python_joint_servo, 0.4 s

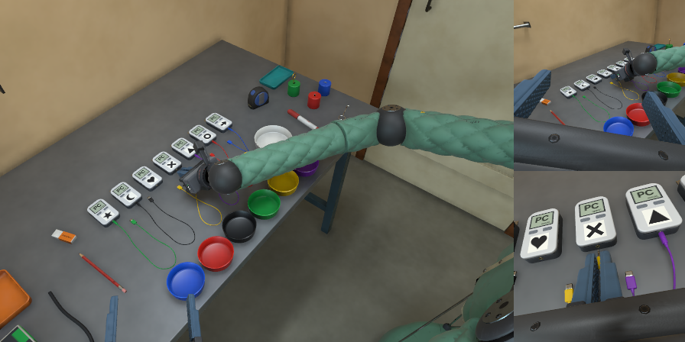R joints 70 -5 -83 73 13 -70 -105, 910 356 18, 83 17 -53, 20 -98 0, 5. L joints 14 25 61 126 90 -95 134, 499 633 264, 88 -47 -7, -47 -82 -34, 110. Torso joints 562. Camera 207 656 869, 50 -42 -76, -64 -77 -1
right.servo_j([1.226, -0.086, -1.456, 1.268, 0.233, -1.215, -1.838])
right.gripper.move(0.005)
left.servo_j([0.250, 0.428, 1.066, 2.199, 1.565, -1.666, 2.332])
left.gripper.move(0.110)
torso.move(0.562)

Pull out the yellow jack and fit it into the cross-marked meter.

right.servo_j([1.230, -0.094, -1.453, 1.238, 0.238, -1.195, -1.847])
right.gripper.move(0.000)
left.servo_j([0.250, 0.428, 1.067, 2.199, 1.565, -1.666, 2.332])
